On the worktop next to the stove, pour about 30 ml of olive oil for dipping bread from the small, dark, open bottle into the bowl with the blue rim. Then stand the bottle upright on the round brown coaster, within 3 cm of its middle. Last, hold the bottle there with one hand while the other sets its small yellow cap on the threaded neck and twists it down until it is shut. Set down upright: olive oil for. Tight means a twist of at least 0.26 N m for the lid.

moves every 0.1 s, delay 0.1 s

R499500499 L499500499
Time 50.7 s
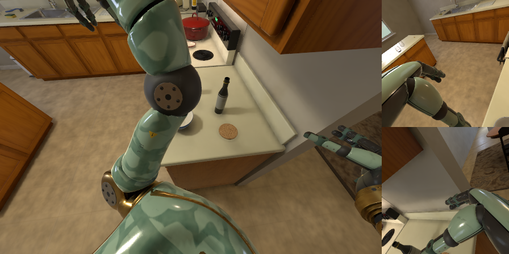C555 R570553282469525592594521526081t513490603i518589604m503590605e585539187 L459524330518592534592497460081t513510603i518411604m503411605e497527281

R499502499 L498503499
R499509499e501509501 L498510499e501510501
R499518499e500517502 L499518499e500518501
R499523500e501522502 L499524499e502523501
R498525500e501522502 L499525499e504524500
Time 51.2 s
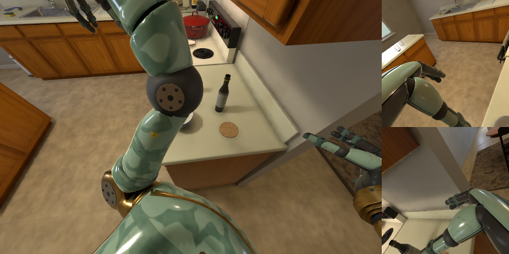C555 R570554282469525592594521526081t513490603i518589604m503590605e586538188 L459525330518592534592497460081t513510603i518411604m503411605e497526282

R498523499e501521501 L499523500e502522501
R499518499e500520501 L499519499e499520501
R499511499e499517500 L498512499e495516502
hold
hold
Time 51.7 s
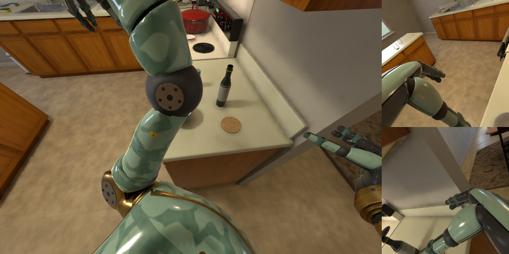C555 R570553282469525592594521526081t513490603i518589604m503590605e585539187 L459524330517592534592498460081t513510603i518411604m503411605e497526281

hold
hold
hold
hold
L500502502500501498500
L503506506500502496500
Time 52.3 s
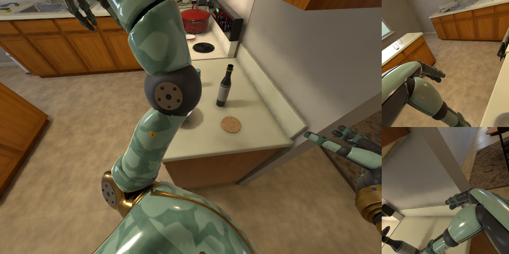C555 R570553282469525592594521526081t513490603i518589604m503590605e586539188 L460525331518592534592497460081t513510603i518411604m503411605e497527282

R498500499 L507510511500503493500
L511514516500505489500
L515517520500506485500
L519520523500507482500
L524524525499508479500
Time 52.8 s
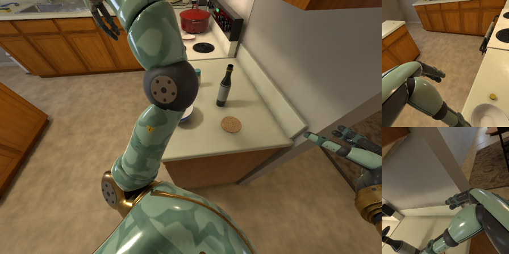C555 R570553282469525592594521526081t513490603i518589604m503590605e586539188 L467531339538587532586479452081t513510603i518411604m503411605e496527284

L530526525498508475500e496501507
L535526524496507470500
L540525521494506466500
L544523518492505463500
L547520515490504460500
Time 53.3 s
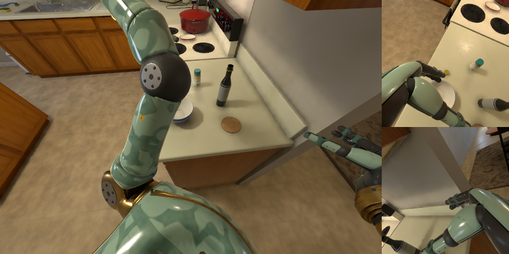C555 R569553282469525592594521526081t513490603i518589604m503590605e586539187 L488544352581555518555436446081t513510603i518411604m503410605e493528288

L548516512487503457500
L548511509483503455500e492504511
L545505506480502453500
L541499503476501451500
L535495502471500450500
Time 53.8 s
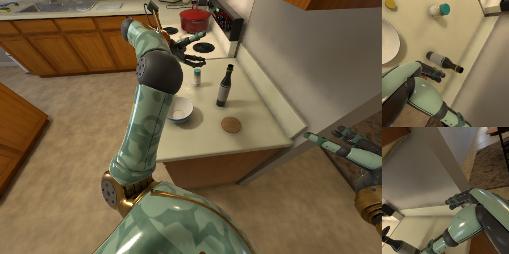C555 R569553282469525592594521526081t513490603i518589604m503590605e586539187 L514548358597478509482406471081t513510603i518411604m503410605e490531294

L529492502468501450500
L522490503466502450500
L515491504463503450500
L509494505461504451500e495508510
L504498506460505452500e497508509
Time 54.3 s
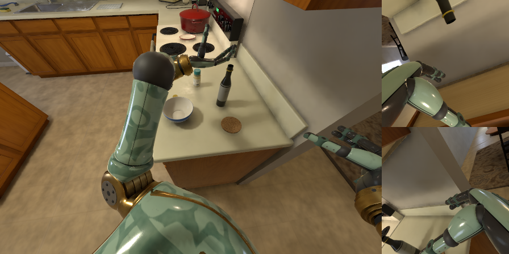C555 R569553281469525592594521526081t513490603i518589604m503590605e585539187 L525541361544422544410461521081t513510603i518411604m503410605e486534300

L501502506460506453500e496507509
L499507505460507453500e494507508
L499512503460509454500e494507508
L501516500460511454500e494506507
L504518497461512454500e494505507
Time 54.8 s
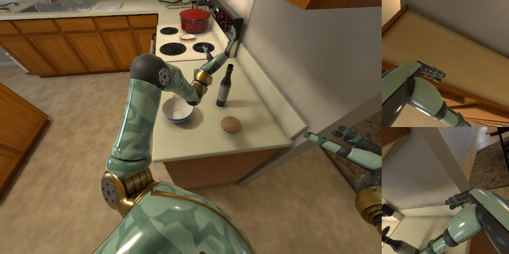C555 R569553281469525592594521526081t513490603i518589604m503590605e585539187 L524546366495461592426564523081t513510603i518411604m503410605e482536304

L505519494462512454500e493505506
L502520493463510454500e491505506
L496521495463505455500e487506507
L489522498464499457500e484506508
L484524498466495461500e483507507
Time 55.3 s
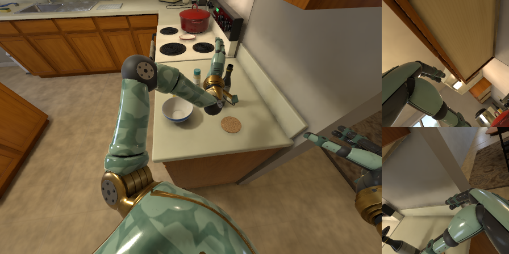C555 R569553281469525592594521526081t513490603i518589604m503590605e585539187 L525561364510539592512591460081t513510603i518411604m503410605e474539308

L484523496469494465500e483507506
L487520493472493468500
L490517490474493472500
L494514488477494475500
L496511487480495478500
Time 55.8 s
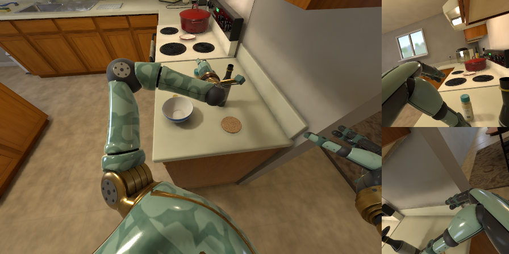C555 R569553281469525592594521526081t513490603i518589604m503590605e586539187 L520572360531567568557544430081t513510603i518411604m503410605e466542310

L497508488483496481500
L498505489486496485500
L499503491489497488500
L499502493492498492500
L499501495495499495500
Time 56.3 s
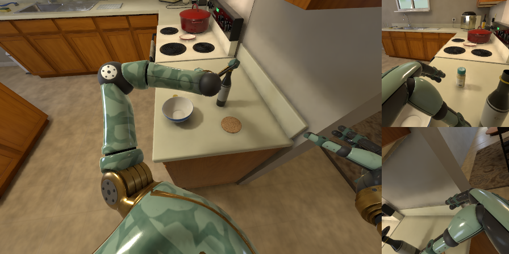C555 R569553282469525592594521526081t513490603i518589604m503590605e586539187 L520576354549571551570504428081t513510603i518411604m503410605e460544310

hold
hold
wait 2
L499500498
hold
L499500498
